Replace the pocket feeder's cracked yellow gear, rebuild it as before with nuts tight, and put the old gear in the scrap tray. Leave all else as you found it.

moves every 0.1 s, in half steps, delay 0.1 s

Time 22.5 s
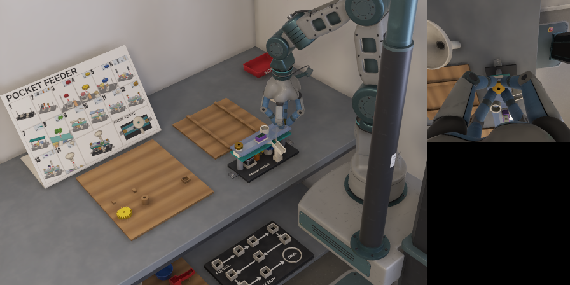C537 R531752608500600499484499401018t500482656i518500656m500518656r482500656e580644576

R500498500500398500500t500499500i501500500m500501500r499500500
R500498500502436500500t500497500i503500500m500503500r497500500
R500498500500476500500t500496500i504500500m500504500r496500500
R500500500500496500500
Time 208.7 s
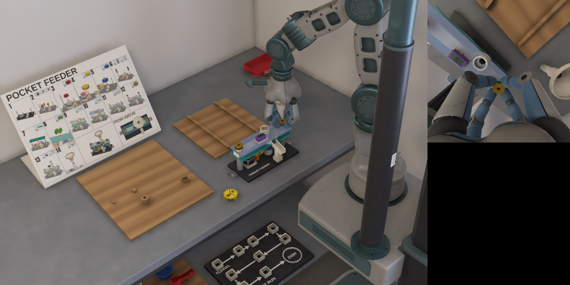C537 R531752608500600500581500558018t500481656i518500657m500518657r481500657e579644576

R500498500500618500500
R500498500500612500500
R498498498500572500500
R498498498500528500500
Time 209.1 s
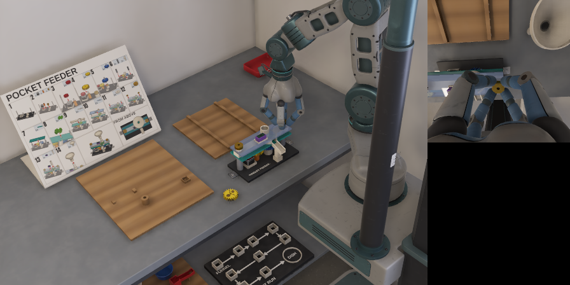C537 R532752608500600500598500480019t500480656i518500657m500518657r480500657e578643575

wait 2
Rt500511495i481500490m500481490r519500490
R500498500t500504498i493500497m500493497r506500497
Rt500499500i501500500m500501500r499500500
Rt500497500i503500500m500503500r497500500
Rt500495500i505500500m500505500r495500500
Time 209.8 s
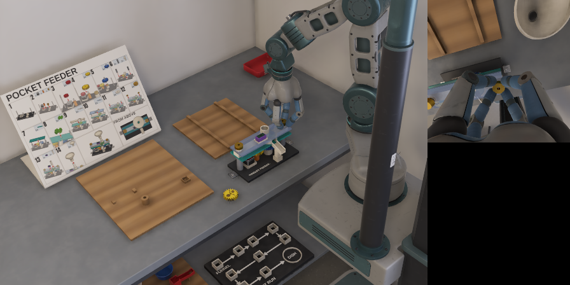C537 R531752608500600500592500460020t500480656i519500657m500519657r480500657e578643575

Rt500493501i507500500m500507500r493500500
Rt500496501
Rt500498501r497500500
hold
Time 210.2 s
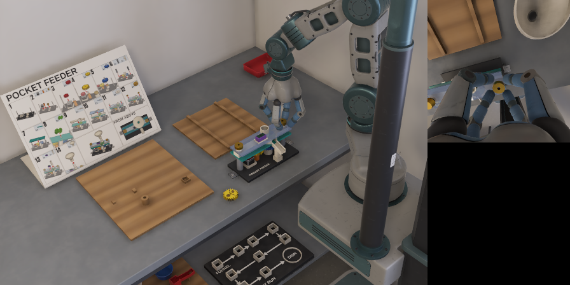C537 R531752608500600500591500460033t500474657i526500657m500526657r474500657e578643575

Rt500499500
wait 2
R500482500
R500464502500494500500t500493500i507500500m500507500r493500500
R500454512500464500500t500482500i518500500m500518500r481500500
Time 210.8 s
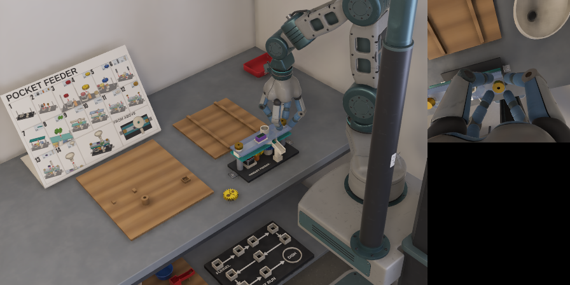C537 R531752608500600500591499459036t500473657i527500657m500527658r473500657e579643574

R501458526500430500500t500471500i529500500m500529500r471500500
R502474540500412500500t500476500i526500500m500526500r474500500
R504490548500406500500
R502498549500402500500i507500500
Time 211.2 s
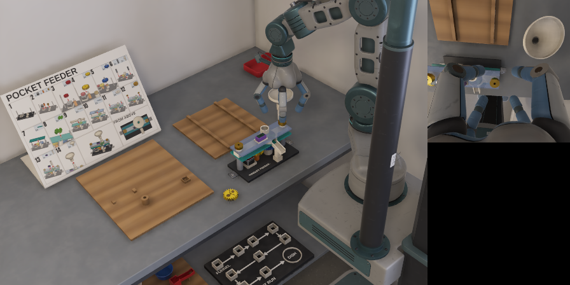C537 R532743611500600500600500493079t500450657i548500658m500548658r452500658e582643574

R501500547500402500500t500498500
R503500544502404500500
R503500544502404500500
R503500544500402500500e497512527
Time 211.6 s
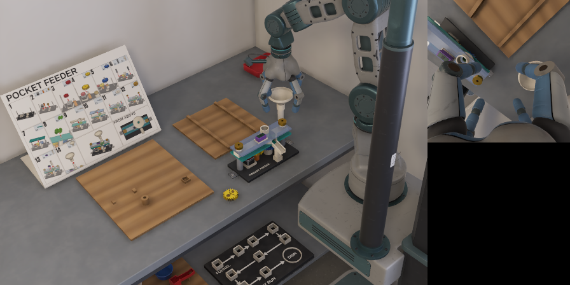C537 R532742623500600500575500566100t500441657i559500658m500559658r441500657e579644579

R503500544500402500500
R505500544500404500500
R501500547500404502500
R502500551500404502500
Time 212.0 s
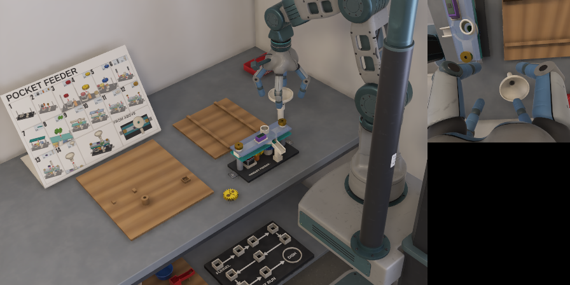C537 R533742632500600500513500599100t500441657i559500658m500560658r441500657e578647585

R504502552502408500500
R502506542502426500500
R500510529502448500500
R501508514502474500500
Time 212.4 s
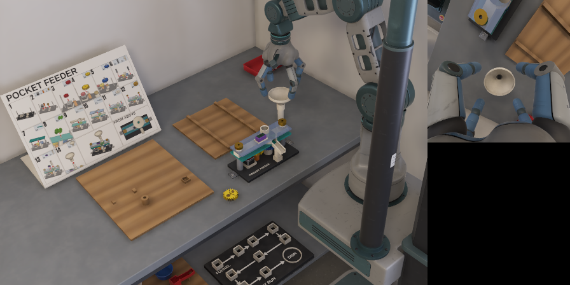C537 R534743642500600500450500587100t500441657i559500658m500560658r441500657e576650591

hold
R500500500500500500500
hold
hold
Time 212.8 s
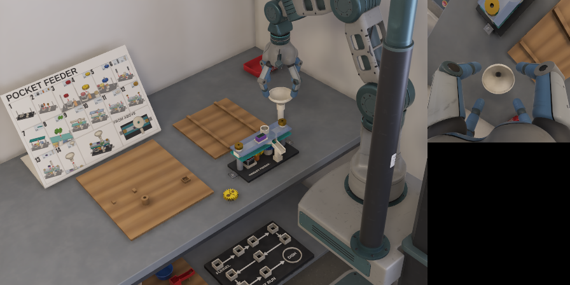C537 R534744644500600500440500580100t500441657i559500658m500560658r441500657e575650592

R500512500
R502526500
R502544500
R500556500
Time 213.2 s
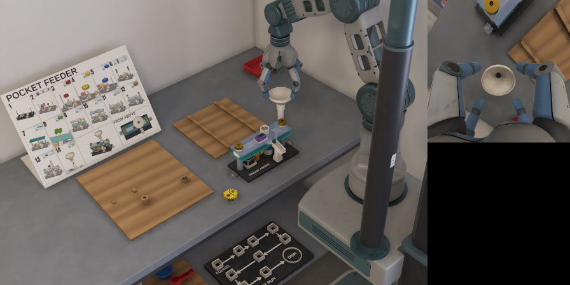C537 R534746644500600500440500580100t500441657i559500658m500560658r441500657e575651593

R500560500
R500560500t500506500i494500500m500494500r506500500
R500556500t500512500i488500500m500488500r512500500
R500550498t500512500i488500500m500488500r512500500e493520516
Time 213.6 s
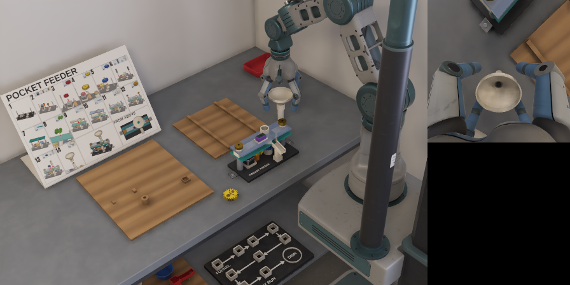C537 R534759644500600500440500580098t500442657i558500658m500559658r441500657e571654597

R502536498t500512500i488500500m500488500r512500500
R502522500t500512500i487500500m500488500r512500500
Rt500512500i487500500m500487500r512500500
Rt500512500i487500500m500487500r512500500
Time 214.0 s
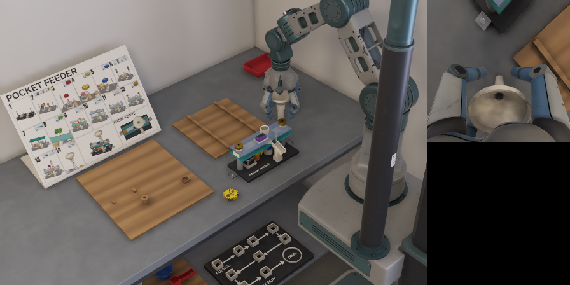C537 R534767644500600500441500580071t500456657i545500658m500546658r454500657e570657600

Rt500512500i487500500m500487500r512500500
Rt500512500i487500500m500487500r512500500
Rt500512500i487500500m500487500r512500500
Rt500511500i488500500m500487500r512500500
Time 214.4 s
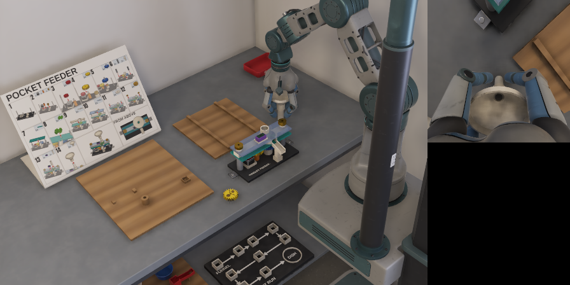C537 R534767644500600500440500580036t500473658i528500658m500529658r470500657e570657600

Rt500505500i494500500m500494500r511500500
Rt500504500i495500499m500495499r505500500
Rt500502499m500496498r501500499
Rt500505497i492500496m500492496r504500497
